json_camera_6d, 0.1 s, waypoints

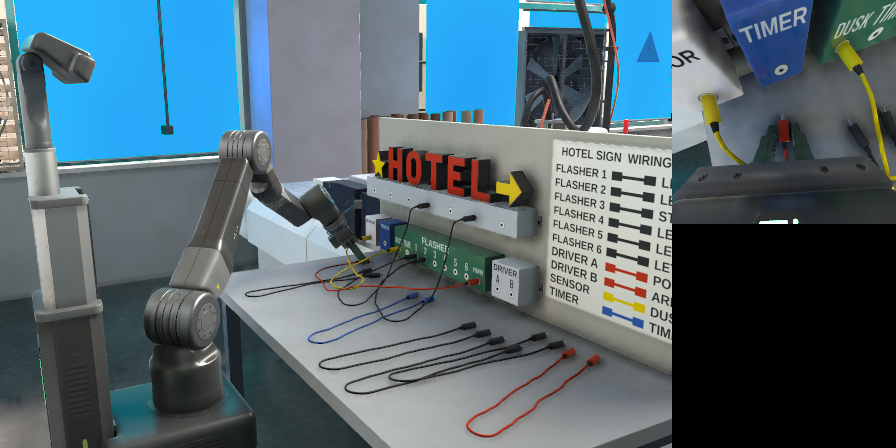R 78 103 1894, 58 77 26, 15 21 -96, 21. Base. Camera 1383, -2 -98 -21
{"arm": {"position": [0.078, 0.103, 1.894], "rotation": [0.797, -0.604, -0.009, 0.151, 0.215, -0.965], "gripper": 0.021}, "base": [0.000, 0.000, 0.000]}

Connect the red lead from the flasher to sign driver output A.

{"arm": {"position": [0.079, 0.103, 1.893], "rotation": [0.794, -0.608, -0.001, 0.157, 0.207, -0.966], "gripper": 0.000}, "base": [0.000, 0.000, 0.000]}
